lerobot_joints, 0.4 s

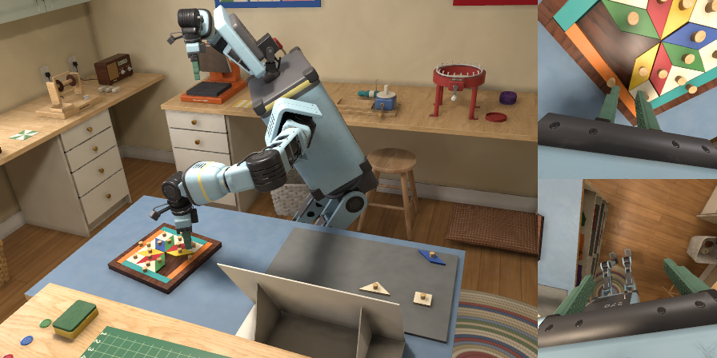R joints 155 38 -81 99 -52 115 -109, 391 -185 448, 0 0 -100, 0 -100 0, 110. L joints -44 110 57 104 -87 74 36, 468 423 70, 0 0 -100, 6 -100 0, 26. Torso joints 401. Base. Camera 279 1712 971, -6 -87 -48, -99 11 -8
{"right_j1.pos": 155.4, "right_j2.pos": 38.2, "right_j3.pos": -81.2, "right_j4.pos": 98.5, "right_j5.pos": -52.3, "right_j6.pos": 114.9, "right_j7.pos": -108.6, "right_grip.pos": 100, "left_j1.pos": -43.6, "left_j2.pos": 110.3, "left_j3.pos": 56.7, "left_j4.pos": 104.1, "left_j5.pos": -87.0, "left_j6.pos": 73.6, "left_j7.pos": 35.7, "left_grip.pos": 24, "t1.pos": 401.4, "forward.pos": 0.0, "left.pos": 0.0, "turn_left.pos": 0.0}

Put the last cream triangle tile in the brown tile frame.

{"right_j1.pos": 155.3, "right_j2.pos": 38.2, "right_j3.pos": -81.2, "right_j4.pos": 98.6, "right_j5.pos": -52.3, "right_j6.pos": 114.9, "right_j7.pos": -108.6, "right_grip.pos": 100, "left_j1.pos": -36.7, "left_j2.pos": 90.8, "left_j3.pos": 53.8, "left_j4.pos": 116.9, "left_j5.pos": -93.9, "left_j6.pos": 81.1, "left_j7.pos": 21.4, "left_grip.pos": 24, "t1.pos": 401.5, "forward.pos": -0.1, "left.pos": 0.1, "turn_left.pos": 0.0}
